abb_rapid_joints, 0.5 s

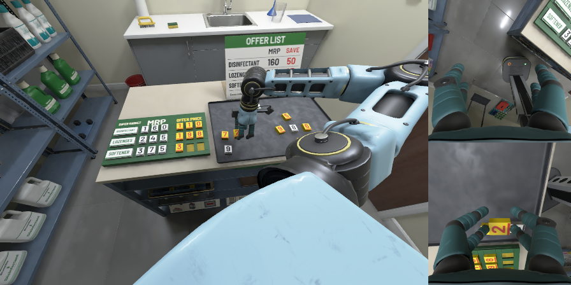R joints 55 102 -64 131 -91 79 68, 324 -380 74, 0 -1 -100, -80 60 0, 35, tips 19 -26 131, 19 25 131, -19 26 131, -19 -26 131. L joints 133 52 -116 94 -64 97 -52, 472 272 277, 0 0 -100, 0 -100 0, 112, tips 19 66 131, 19 -66 131, -19 -66 131, -19 66 131. Torso joints 718. Base. Head -40 54. Camera 108 -48 528, 45 -37 -81, -64 -77 0
T_ROB_R: MoveAbsJ [54.7,101.6,-64.0,131.4,-91.1,79.3,68.2], vmax, fine, tool0;
T_ROB_R: g_MoveTo 34.6;
T_ROB_R: Set_thumb [18.6,-25.5,131.1];
T_ROB_R: Set_index [18.6,25.3,130.9];
T_ROB_R: Set_middle [-18.6,26.4,131.0];
T_ROB_R: Set_ring [-18.6,-26.4,131.0];
T_ROB_L: MoveAbsJ [133.2,51.6,-116.5,93.6,-64.1,97.3,-52.5], vmax, fine, tool0;
T_ROB_L: g_MoveTo 111.7;
T_ROB_L: Set_thumb [18.6,66.1,131.0];
T_ROB_L: Set_index [18.6,-66.1,131.0];
T_ROB_L: Set_middle [-18.6,-66.1,131.0];
T_ROB_L: Set_ring [-18.6,66.1,131.0];
Set_torso [717.8];
Set_base [0.0,0.0,0.0];
Set_head [-40.0,54.3];

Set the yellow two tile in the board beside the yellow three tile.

T_ROB_R: MoveAbsJ [58.1,70.1,-61.4,125.6,-99.5,94.4,86.0], vmax, fine, tool0;
T_ROB_R: g_MoveTo 35.0;
T_ROB_R: Set_thumb [18.6,-26.1,131.0];
T_ROB_R: Set_index [18.6,25.6,130.9];
T_ROB_R: Set_middle [-18.6,20.4,131.0];
T_ROB_R: Set_ring [-18.6,-20.5,130.4];
T_ROB_L: MoveAbsJ [133.3,51.7,-116.5,93.7,-64.0,97.4,-52.5], vmax, fine, tool0;
Set_base [-0.1,0.0,0.0];
